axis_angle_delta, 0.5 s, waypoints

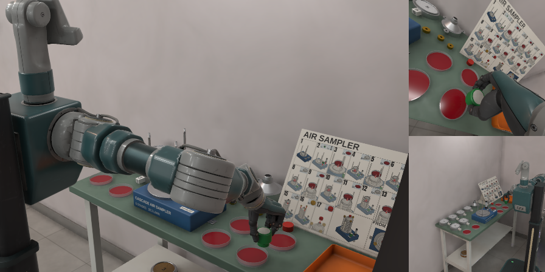R 378 -438 85, 1 -1 -100, 97 -25 1, 37, tips 16 21 124, 24 71 125, 6 73 125, -10 43 56, -22 42 51. Base. Camera -611 -909 772, 78 52 -35, 55 -83 -1

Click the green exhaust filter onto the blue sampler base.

position: 3.9 18.9 4.8; rotation: 0.01 0.00 1.00 26.6; gripper: 2.1; thumb: 0.1 1.9 -0.4; index: -0.2 -0.9 -0.2; middle: 0.0 -1.0 -0.3; ring: 0.0 0.0 0.0; little: 0.1 -0.1 0.1
base: 0.0 0.0 0.0
